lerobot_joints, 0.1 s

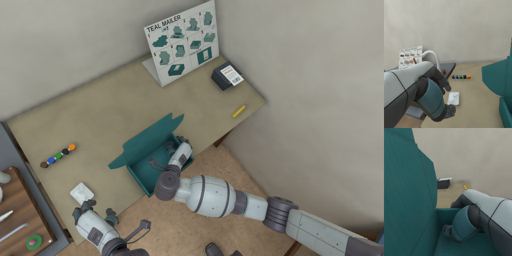R joints 31 9 -42 85 -42 -100 138, 705 -148 27, 65 -21 -73, -11 -98 19, 5, tips 23 48 151, 30 74 154, 6 73 154. L joints 23 44 -34 124 -4 -75 87, 630 230 158, 41 -17 -90, -80 -53 -27, 38, tips 21 -29 153, 30 -87 155, 6 -87 154. Torso joints 553. Base. Camera 486 118 950, 22 -37 -90, -62 -77 16
{"right_j1.pos": 31.3, "right_j2.pos": 9.4, "right_j3.pos": -42.1, "right_j4.pos": 85.1, "right_j5.pos": -41.9, "right_j6.pos": -100.2, "right_j7.pos": 138.4, "right_grip.pos": 4, "right_thumb_x.pos": 23.2, "right_thumb_y.pos": 48.3, "right_thumb_z.pos": 151.2, "right_index_x.pos": 30.0, "right_index_y.pos": 73.6, "right_index_z.pos": 154.1, "right_middle_x.pos": 5.7, "right_middle_y.pos": 73.2, "right_middle_z.pos": 154.2, "left_j1.pos": 23.5, "left_j2.pos": 44.0, "left_j3.pos": -34.2, "left_j4.pos": 123.8, "left_j5.pos": -4.2, "left_j6.pos": -74.6, "left_j7.pos": 87.2, "left_grip.pos": 32, "left_thumb_x.pos": 21.1, "left_thumb_y.pos": -29.0, "left_thumb_z.pos": 152.7, "left_index_x.pos": 29.7, "left_index_y.pos": -87.0, "left_index_z.pos": 154.6, "left_middle_x.pos": 5.7, "left_middle_y.pos": -87.0, "left_middle_z.pos": 154.4, "t1.pos": 552.8, "forward.pos": 0.0, "left.pos": 0.0, "turn_left.pos": 0.0}

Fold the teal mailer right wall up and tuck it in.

{"right_j1.pos": 32.7, "right_j2.pos": 9.0, "right_j3.pos": -41.1, "right_j4.pos": 82.4, "right_j5.pos": -41.2, "right_j6.pos": -99.0, "right_j7.pos": 138.2, "right_grip.pos": 0, "right_thumb_x.pos": 23.3, "right_thumb_y.pos": 56.0, "right_thumb_z.pos": 148.8, "right_index_x.pos": 29.8, "right_index_y.pos": 66.6, "right_index_z.pos": 151.8, "right_middle_x.pos": 6.0, "right_middle_y.pos": 69.2, "right_middle_z.pos": 152.3, "left_j1.pos": 23.4, "left_j2.pos": 43.9, "left_j3.pos": -34.3, "left_j4.pos": 123.6, "left_j5.pos": -4.2, "left_j6.pos": -74.5, "left_j7.pos": 87.2, "left_grip.pos": 31, "left_thumb_x.pos": 21.3, "left_thumb_y.pos": -28.5, "left_thumb_z.pos": 153.2, "left_index_x.pos": 29.7, "left_index_y.pos": -87.1, "left_index_z.pos": 154.6, "left_middle_x.pos": 5.6, "left_middle_y.pos": -87.5, "left_middle_z.pos": 154.4, "t1.pos": 553.0, "forward.pos": 0.1, "left.pos": -0.1, "turn_left.pos": 0.0}
